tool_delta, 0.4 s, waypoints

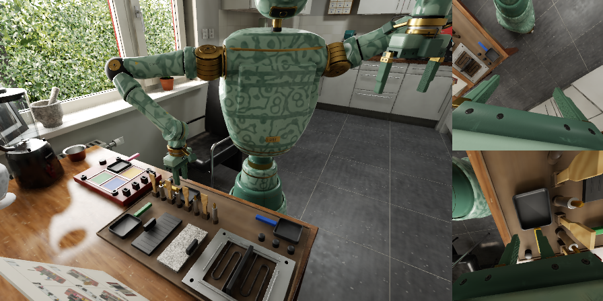R -179 531 712, -1 100 0, -49 0 -87, 34. L 444 141 573, 0 100 0, 99 0 11, 110. Base. Camera 595, 0 49 87, 100 0 0

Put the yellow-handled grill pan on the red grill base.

R452517492501555499500 L500500500 B500500500
